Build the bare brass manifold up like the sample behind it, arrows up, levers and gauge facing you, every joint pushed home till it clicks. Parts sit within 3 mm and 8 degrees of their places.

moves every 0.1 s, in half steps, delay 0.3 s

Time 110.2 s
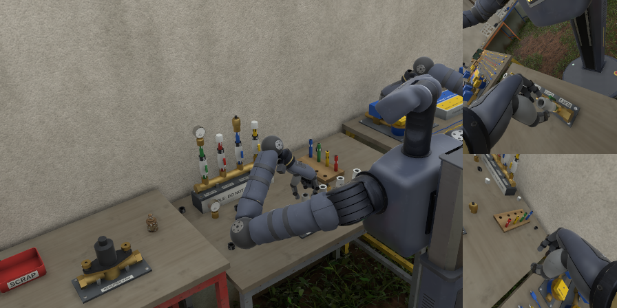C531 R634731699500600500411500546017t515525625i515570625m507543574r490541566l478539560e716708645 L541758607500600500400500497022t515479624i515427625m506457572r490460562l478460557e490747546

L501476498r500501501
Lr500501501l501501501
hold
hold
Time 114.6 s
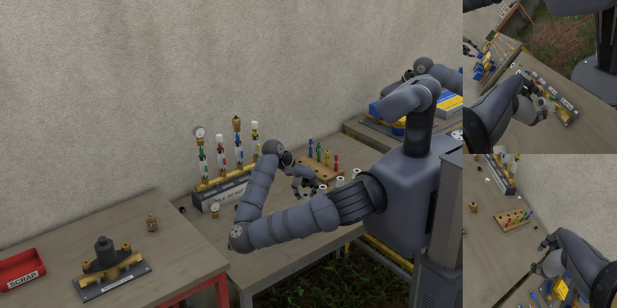C531 R634731699500600500411500546017t515525625i515570625m507543574r490541566l478539560e716708645 L541758607500600500403500474019t514477624i516429625m507457566r491459558l478460553e489747541

L500486500m499499503r499500502l500500502
L500472500r500500502
L500464500r500500502
L500462500m500500501l501500501
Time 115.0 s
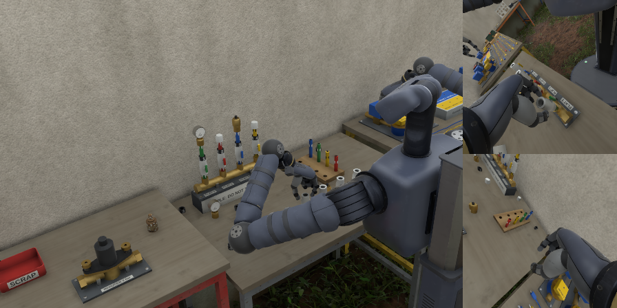C531 R634731699500600500411500546017t515525625i515570625m507543574r490541566l478539560e716708645 L541758607500600500403500474022t514479624i515428625m506457573r490459563l478460557e489747541

L500476500r500500502
hold
hold
L500502500
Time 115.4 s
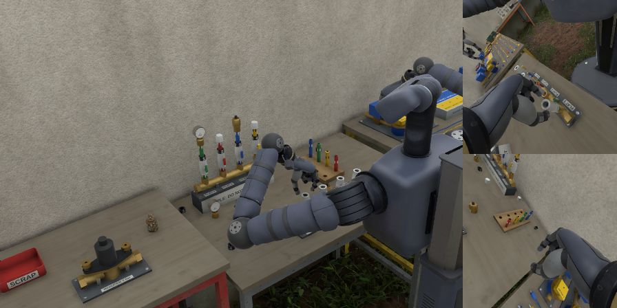C531 R634731699500600500411500546017t515525625i515570625m507543574r490541566l478539560e716708645 L541751607500600500403500474022t515479625i515427625m506457574r490459565l479460559e488744544

L500506500
hold
L499504498
L501514498
L500526500
